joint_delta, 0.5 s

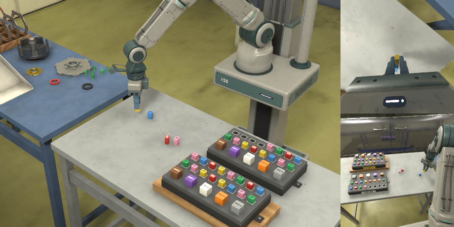R joints 16 40 -9 96 9 45 27, 565 -205 53, 0 1 -100, -83 -56 -1, 12. Torso joints 428. Camera 1736 888 1107, -64 -51 -57, -62 78 0

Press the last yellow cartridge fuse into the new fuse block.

R433395586616420481328488
